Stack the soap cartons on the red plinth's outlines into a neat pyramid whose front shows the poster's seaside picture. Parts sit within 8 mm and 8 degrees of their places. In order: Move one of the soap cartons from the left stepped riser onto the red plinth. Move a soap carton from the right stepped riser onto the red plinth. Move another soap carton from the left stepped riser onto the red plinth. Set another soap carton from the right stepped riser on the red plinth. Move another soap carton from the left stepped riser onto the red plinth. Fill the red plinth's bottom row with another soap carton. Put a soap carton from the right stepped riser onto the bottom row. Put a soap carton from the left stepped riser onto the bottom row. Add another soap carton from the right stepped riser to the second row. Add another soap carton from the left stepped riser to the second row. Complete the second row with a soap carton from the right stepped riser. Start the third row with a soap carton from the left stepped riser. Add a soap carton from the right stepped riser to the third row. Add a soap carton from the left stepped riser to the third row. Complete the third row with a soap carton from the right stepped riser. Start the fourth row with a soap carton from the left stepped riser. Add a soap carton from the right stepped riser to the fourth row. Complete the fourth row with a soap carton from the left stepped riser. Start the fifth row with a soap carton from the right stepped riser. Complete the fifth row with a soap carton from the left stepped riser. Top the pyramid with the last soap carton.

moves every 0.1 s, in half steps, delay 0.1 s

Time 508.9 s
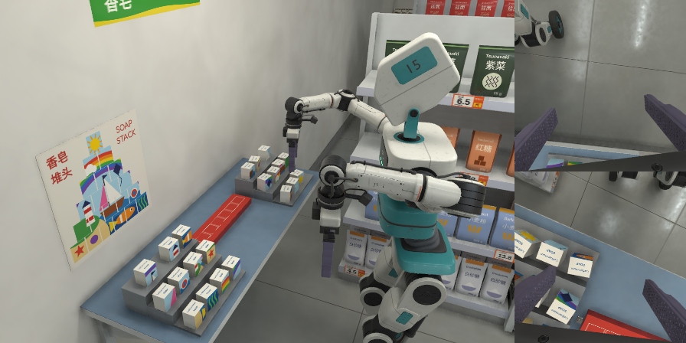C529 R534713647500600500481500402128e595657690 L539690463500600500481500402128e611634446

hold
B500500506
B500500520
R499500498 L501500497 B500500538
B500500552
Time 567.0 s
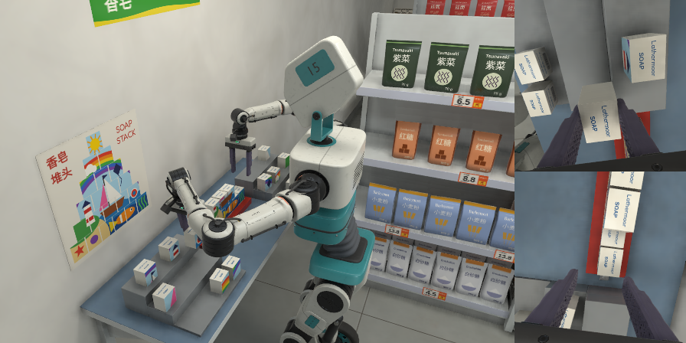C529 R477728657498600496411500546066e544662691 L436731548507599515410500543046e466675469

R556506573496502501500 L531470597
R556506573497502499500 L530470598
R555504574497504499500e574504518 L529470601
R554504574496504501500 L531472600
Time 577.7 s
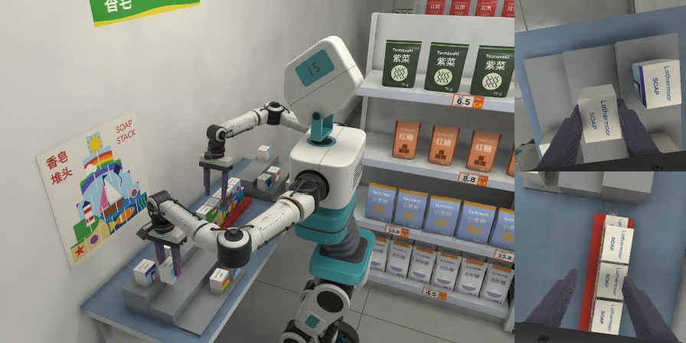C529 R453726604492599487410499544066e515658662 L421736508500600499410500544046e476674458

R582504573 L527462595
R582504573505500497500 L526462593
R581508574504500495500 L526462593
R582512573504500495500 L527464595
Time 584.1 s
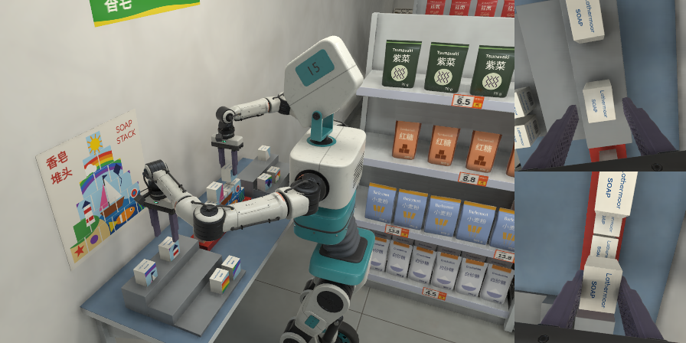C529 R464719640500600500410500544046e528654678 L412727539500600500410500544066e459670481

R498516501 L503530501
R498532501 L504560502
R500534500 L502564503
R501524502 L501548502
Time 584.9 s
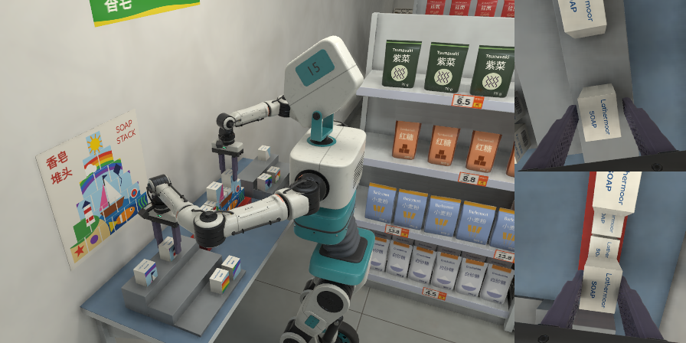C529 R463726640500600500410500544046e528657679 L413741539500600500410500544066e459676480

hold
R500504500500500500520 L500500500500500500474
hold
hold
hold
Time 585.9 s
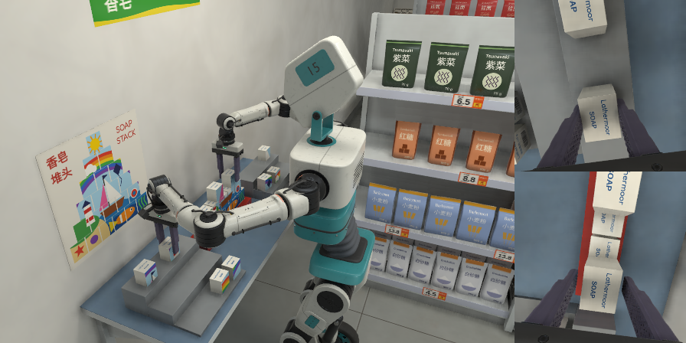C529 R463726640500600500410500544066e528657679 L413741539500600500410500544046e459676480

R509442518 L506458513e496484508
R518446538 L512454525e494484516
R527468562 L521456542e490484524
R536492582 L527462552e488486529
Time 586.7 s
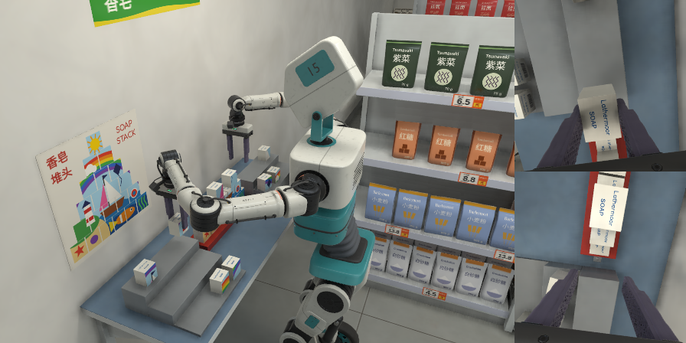C529 R475716666500600500410500544066e544655690 L421725556500600500410500544046e456669489

R542516592 L531470561
R540514591 L531470561
R541516593 L531472561
R542516592 L532472563
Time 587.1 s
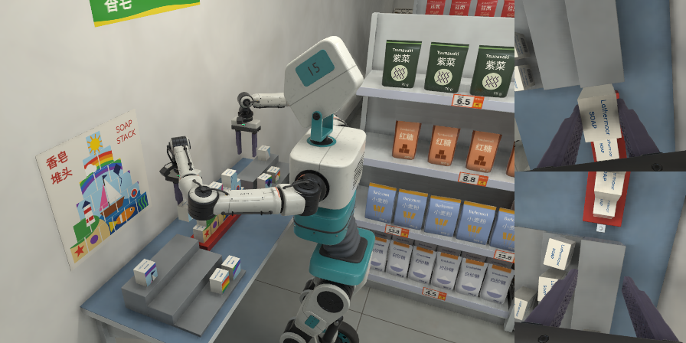C529 R483719684500600500410500544066e557658696 L427719568500600500410500544046e453666499

R542516592 L532470563
R542516592 L531470561e500476553
R541516590 L531472561
R540516591 L531472561
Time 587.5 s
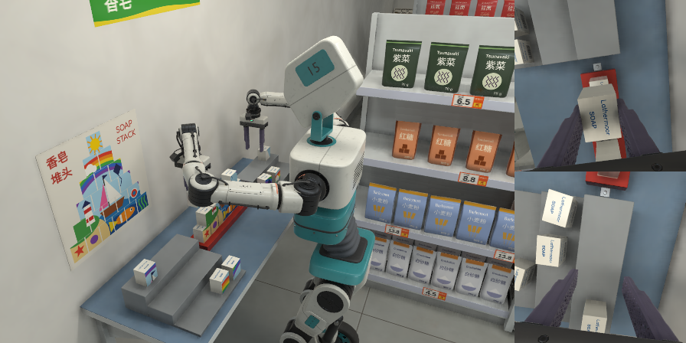C529 R493723707500600500410500544066e567662699 L435712584500600500410500544046e452662511

R540514591 L531474557
R539514587e514504503 L527474552
R532512570e508500502 L519480540
R523506549 L513486527
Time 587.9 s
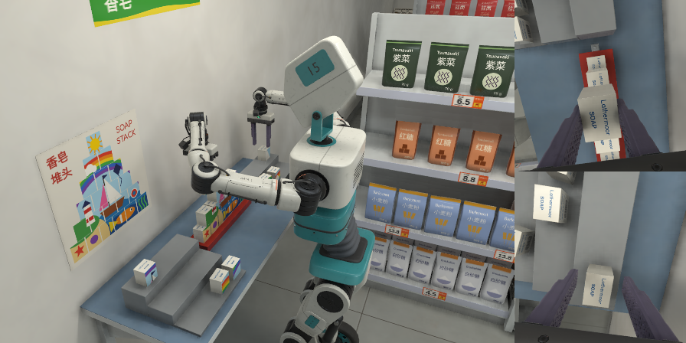C529 R502726727500600499410500544066e571664700 L442706596500600500410500544046e453658523

R512504525 L506494513
L502498503
hold
hold
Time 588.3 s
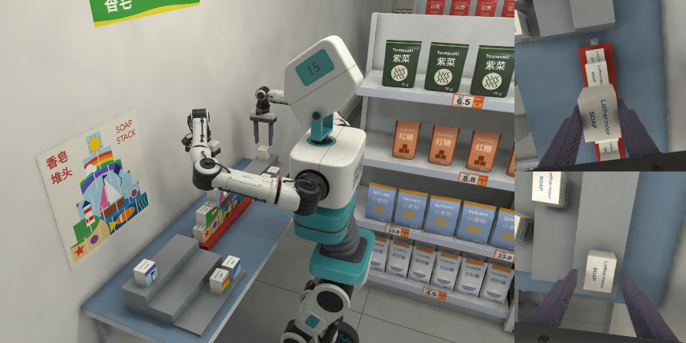C529 R504727731500600500410500544066e572664700 L443705599500600500410500544046e454657527

R500530500 L500546500
R500560500 L500590500
R500562500 L500594500e492542488
R499546498 L500570500
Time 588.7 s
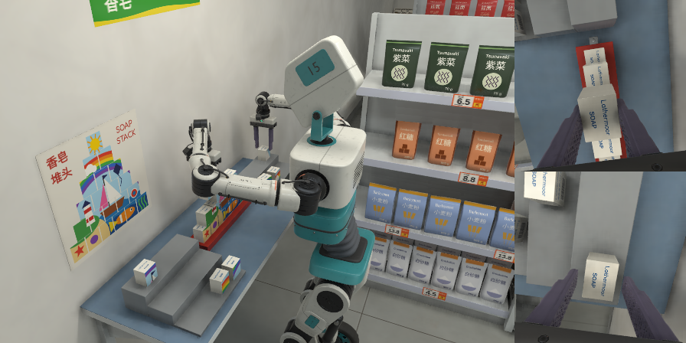C529 R504733731500600500410500544066e572666700 L443715599500600500410500544046e453662526

R502528499 L502544499
R500516500 L502526499
R498508501 L500510500
hold
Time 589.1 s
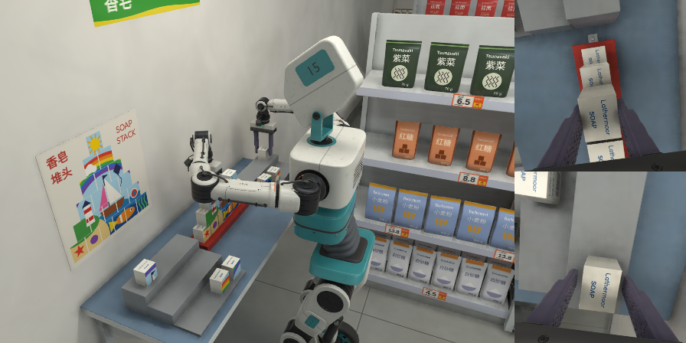C529 R504741731500600500410500544066e572669700 L443726599500600500410500544046e452667524

hold
R500500500500500500474 L500502500500500500520
hold
hold
hold
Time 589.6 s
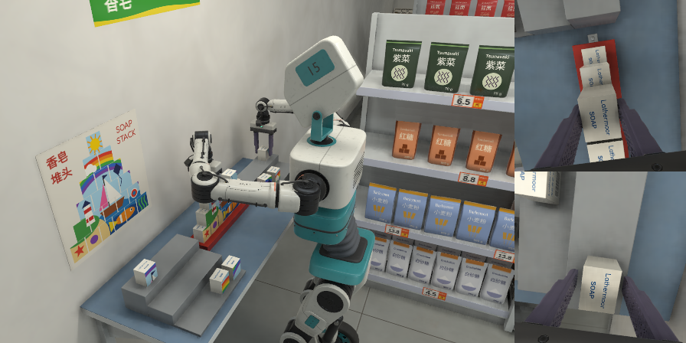C529 R504741731500600500410500544066e572669700 L443727599500600500410500544060e452668524

hold
hold
R501496497 L500498500
R498476494500500500493 L500484500
R495454489500500500504 L499464498
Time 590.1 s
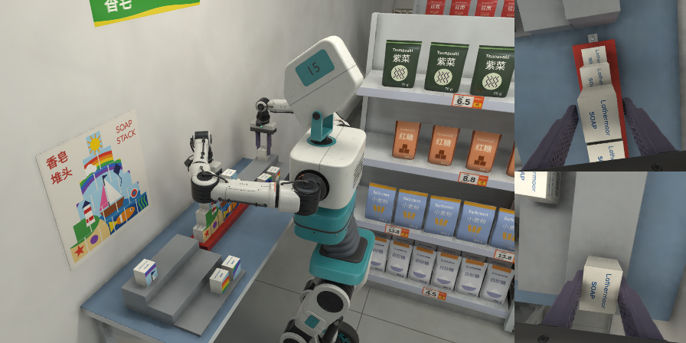C529 R504741731500600500410500544046e573669700 L443727599500600500410500544066e452668524

R482446466 L503448493
R473448441 L506442487
R465454422e483478497 L510452469
R461462413e479474494 L517468453
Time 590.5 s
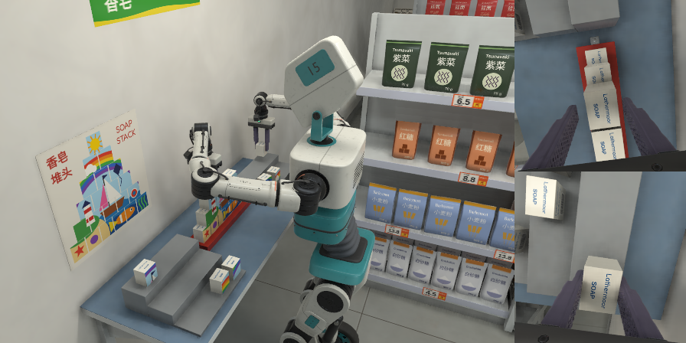C529 R501730724500600501410500544046e572666700 L444717597500600500410500544066e453663524

R459466410e474480493 L522488439
R459466410 L525502433e499500433
R459466410 L527518432e502504434
R459466410 L526530434
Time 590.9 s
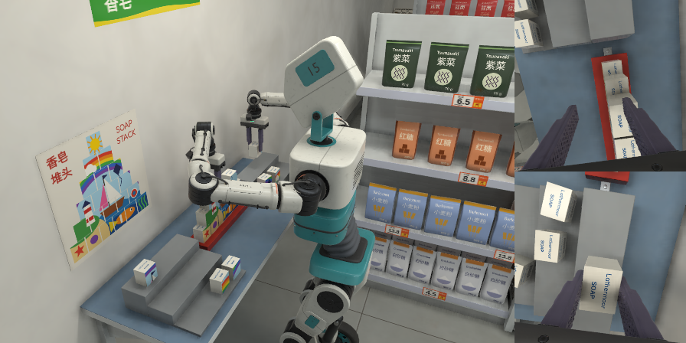C529 R492722704500600501410500544046e566661699 L448713585499600501410499544066e452662511

R459466410 L524538436
R459466410 L524542438
R459466410 L524544438
R459466410 L522544439
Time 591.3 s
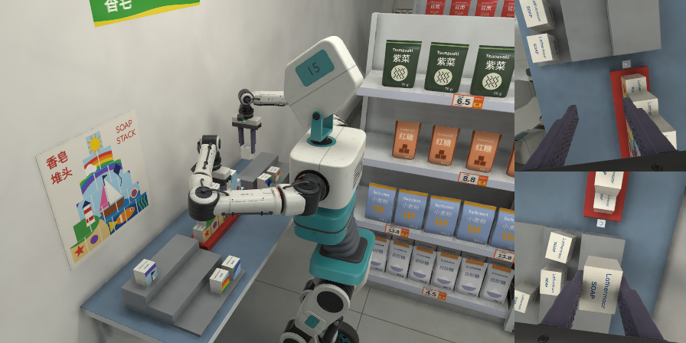C529 R483715684500600501410500544046e556657695 L454721571499600501410499544066e454666496

R459466410 L524544438
R459466410e444470463 L524544438
R458470408e443472459 L524542438
R456478409e441480455 L524542438
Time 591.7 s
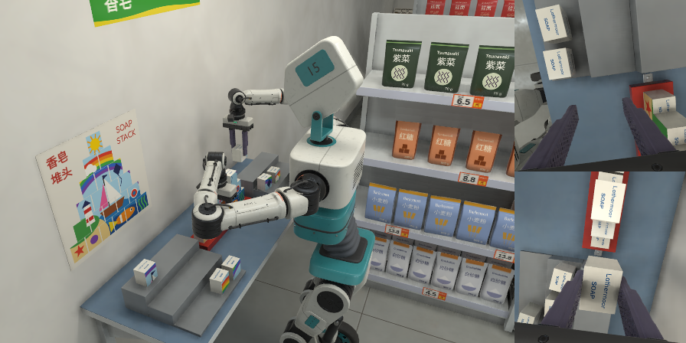C529 R474708664501600501410500544046e544651688 L459731557500600500410499544066e458671482

R458488408e442486452 L522542439
R457496406e444488449 L522544439
R457500406498500501500 L522540442
R459500410 L519536449
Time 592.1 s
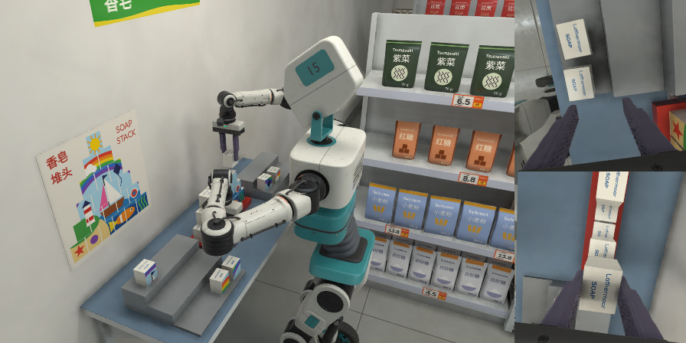C529 R464705643501600500410500544046e530647677 L464740543500600500410500544066e466675468

R467500429 L515526461
R477500451 L510516476
R489500476 L505508489
hold
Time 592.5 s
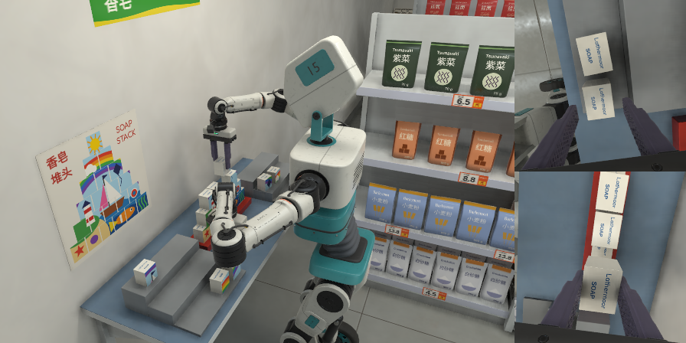C529 R457705628501600500410501544046e520647666 L467746535500600500410500544066e474676460

hold
hold
R500548500 L498530501
R500592500 L498560501
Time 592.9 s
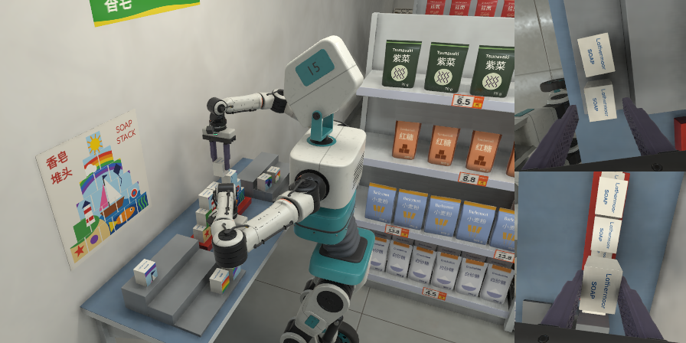C529 R457705626500600500410500544046e520647665 L468747534500600500410500544066e474676459

R498594501 L500560500
R500568500 L501546502
R502544499 L501530502500500500500
R500526500 L500516500
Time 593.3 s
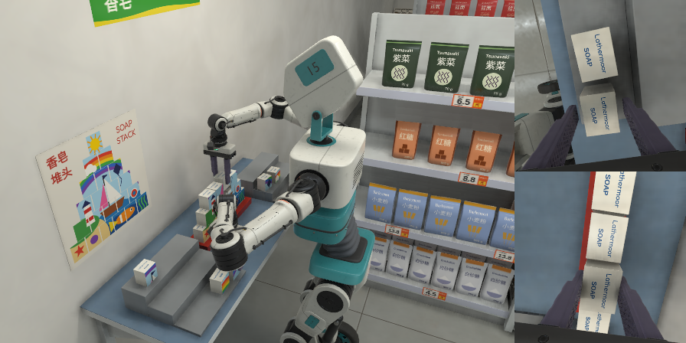C529 R456722626500600500410500544046e519656668 L467757534500600500410500544066e473680461

R500510500 L499506498
L499502498
hold
R501502502500500500520 L500500500500500500474
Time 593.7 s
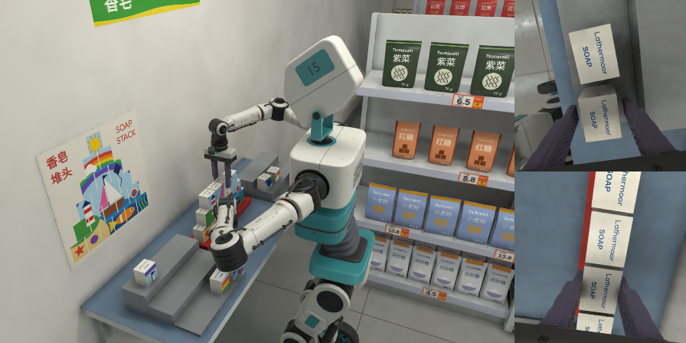C529 R457726626500600500410500544046e519657668 L468761534500600500410500544066e473681461

hold
hold
hold
hold
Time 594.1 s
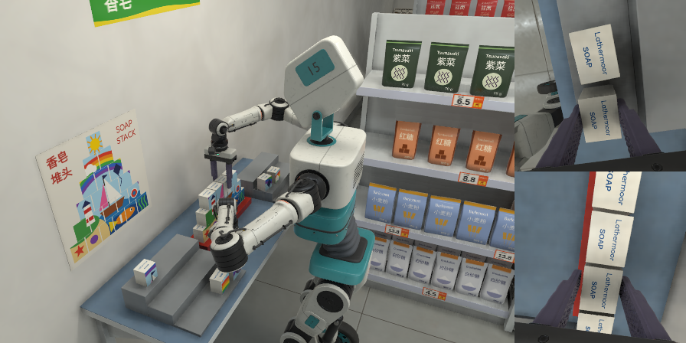C529 R457727626500600500410500544066e519657668 L468761534500600500410500544046e473681461

hold
R499496498 L500496500500500500493
R499480498 L500474500500500500504
R501462502 L498448504
R507446507 L496430515
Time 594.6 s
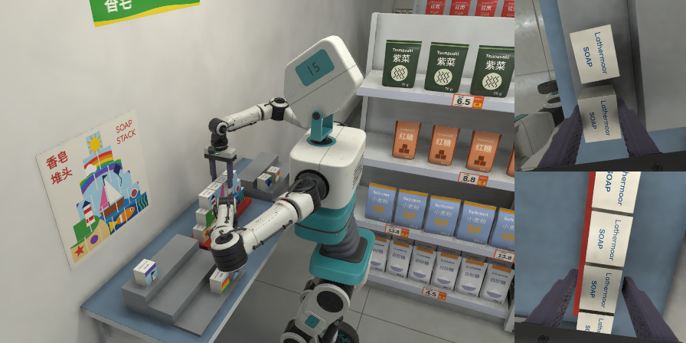C529 R456725626500600500410500544066e519656668 L467759535500600500410500544046e473680460

R514440514500502500500 L492422532e473474528
R529452529 L487424552
R544472545500504500500e544480540 L481432568
R554488555499506498500e556488551 L476436576
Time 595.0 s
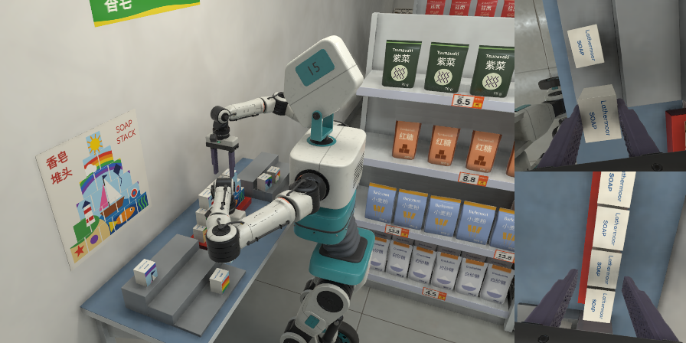C529 R460713630500600500411500545066e523651671 L466742541500600500410500544046e468675466

R559498559499506498500 L476436576
R559506559500506500500 L477436578
R558514558502506499500 L477436578
R557522556501506497500 L476436576
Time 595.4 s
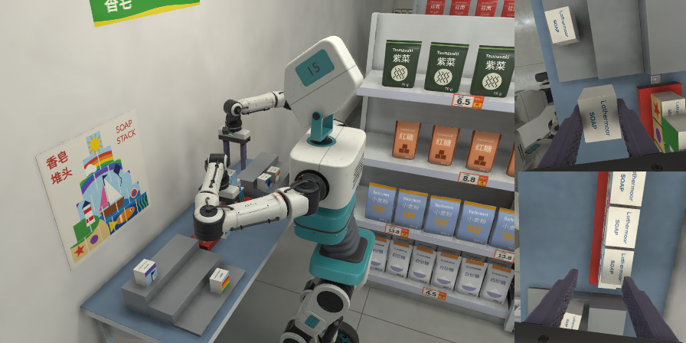C529 R473712642499600500413499549066e536650683 L460728558501600500410501544046e458670484

R556530554499506498500 L476436576
R556538554499504498500 L477436578e488458580
R554540555501504497500 L477438578e495456578
R554540553502506499500 L476448579e503446577
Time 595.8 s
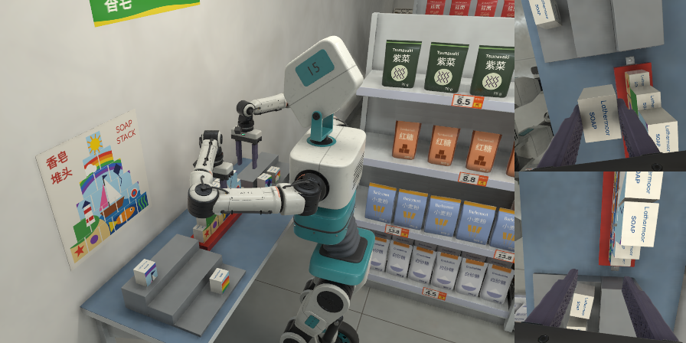C529 R485719655499600500415500552066e550655693 L455714575501600499410501544046e453663502

R553540551500506500500 L474458583e507456579
R551540550500504500500 L474472590e510474587
R547536548500504500500 L474488590
R537528538501504497500 L477498573
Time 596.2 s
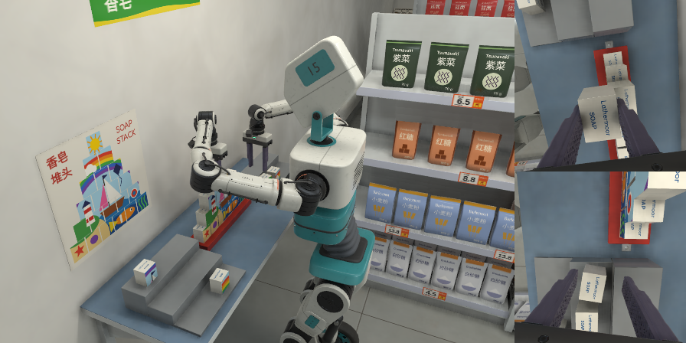C529 R495727665499600500417500555066e565661698 L450705591501600499410502544046e454654521

R526520524 L483500550
R512510511500502500500 L490502524
L497502507501498502500
R500498500
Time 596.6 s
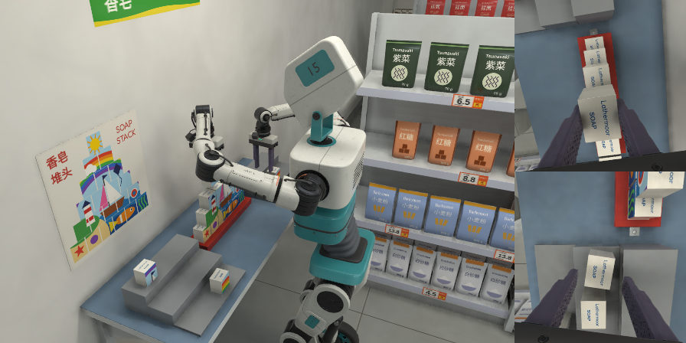C529 R502733672500600500418500557066e572664700 L446704605501600499410501544046e457653533

hold
hold
hold
R501530502 L500516500
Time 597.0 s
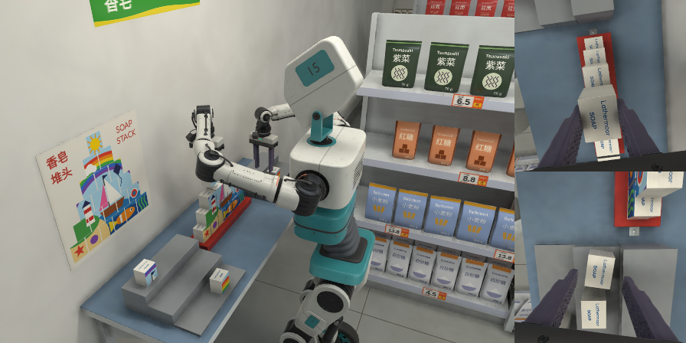C529 R502732672500600500418500557066e573664700 L446704605500600500410500543046e457653533

R503560501e498512501 L499532498500502500500
R503562501 L499532498
R500546500 L500522500
R500530500 L502516499
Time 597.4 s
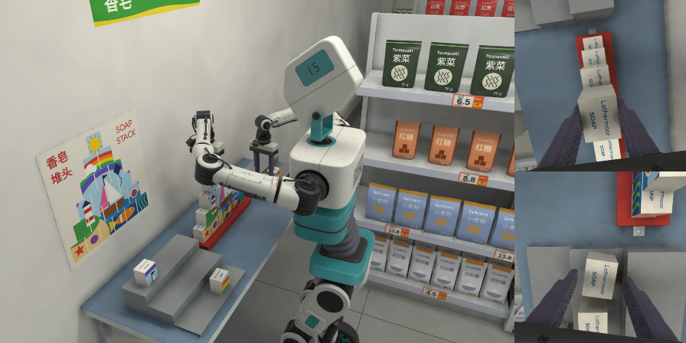C529 R503743673500600500418500557066e572666700 L446710605500600500410500544046e456656532

R500516500 L500508500
R500508500 L500502500
hold
R500500500
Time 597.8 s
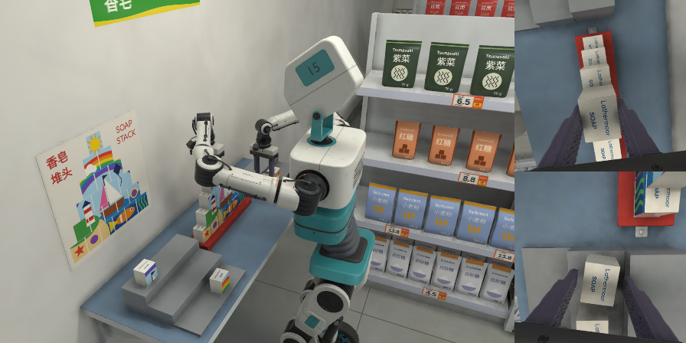C529 R503747673500600500418500557066e572668700 L446711605500600500410500544046e455657532

R500500500502500499474 L500504500500500500520
hold
R500500500500500500500
hold
